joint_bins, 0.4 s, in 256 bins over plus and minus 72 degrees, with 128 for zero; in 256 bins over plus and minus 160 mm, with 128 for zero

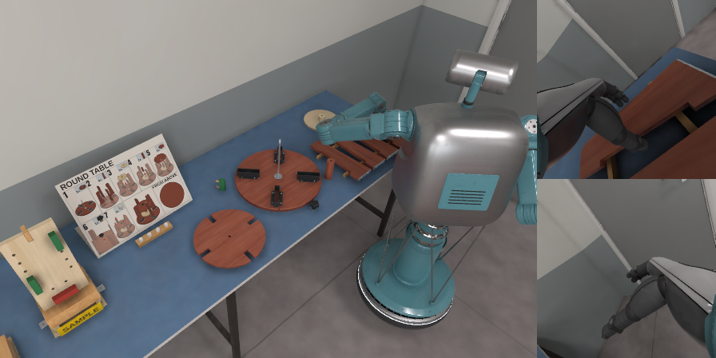R joints -38 1 52 131 110 -46 7, 302 -378 92, 67 70 -25, 72 -69 -2, 96, tips 15 -12 123, 21 106 124, 4 106 125. L joints 52 50 -50 122 53 -67 15, 486 158 39, 0 0 -100, -72 69 0, 80, tips 15 1 125, 21 -94 126, 4 -94 125. Torso joints 185. Base. Camera -1114 666 1216, 72 2 -70, 5 -100 2

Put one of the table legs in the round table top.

128 128 128 128 128 128 128 255 128 128 128 128 128 128 128 128 128 126 128 127 127 126 130 127 128 128 122 128 128 134 128 128 133 128 128 128 128 128
